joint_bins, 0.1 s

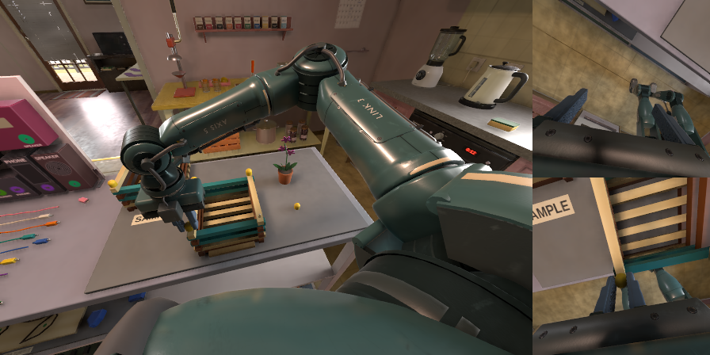R joints 105 16 -106 104 -79 75 103, 391 -6 147, 0 0 -100, -31 -95 0, 19. L joints 140 92 -130 132 -84 99 -139, 297 358 190, -1 0 -100, -1 -100 0, 110. Torso joints 430. Base. Head -31 43. Camera 100 -43 513, 62 -38 -68, -52 -85 0

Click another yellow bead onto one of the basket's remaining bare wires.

127 128 127 128 127 127 128 0 128 128 128 128 128 128 128 255 128 128 128 128 128 128
